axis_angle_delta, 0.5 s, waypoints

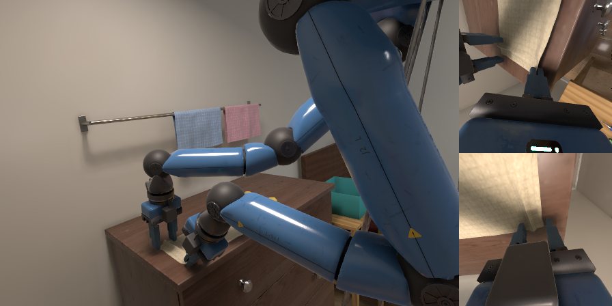R 523 227 213, 16 -1 -99, 0 100 -1, 42. L 386 235 211, 64 0 -77, -77 0 -64, 2. Base. Camera -98 546 558, 70 -69 -18, -71 -70 -10

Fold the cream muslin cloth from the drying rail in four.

right position: -0.1 0.0 -0.3; rotation: -0.29 0.96 -0.05 8.1
left position: 0.0 0.0 0.0; rotation: -0.05 1.00 -0.09 0.1; gripper: 0.0
base: 0.0 0.0 0.0
